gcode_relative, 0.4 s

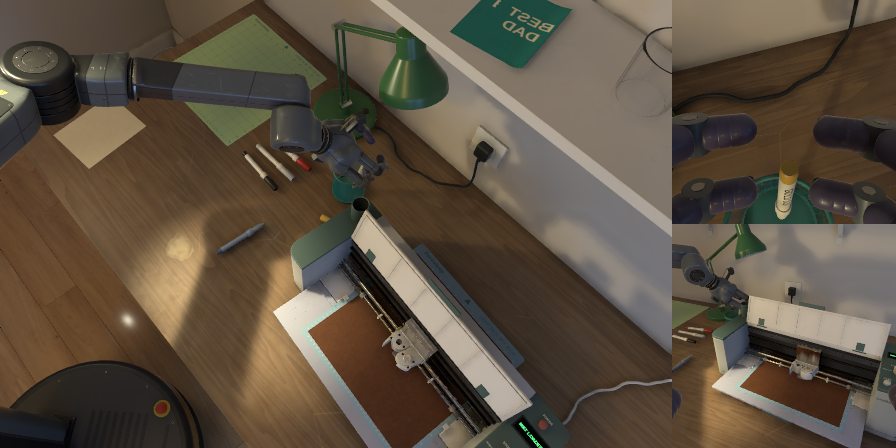R 589 -93 405, 40 89 -23, 92 -40 3, 151, tips 22 -87 176, 22 87 176, -22 87 176, -22 -87 176. L 732 670 127, 63 30 -72, 43 -90 0, 33, tips 22 26 156, 22 -26 156, -22 -26 156, -22 26 156. Camera 656 2 1122, 0 44 -90, 100 5 3

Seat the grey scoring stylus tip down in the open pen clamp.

T2 G91 G1 X-16.0 Y-8.5 Z29.1 A-3.3 B-0.3 C6.9 S32.5
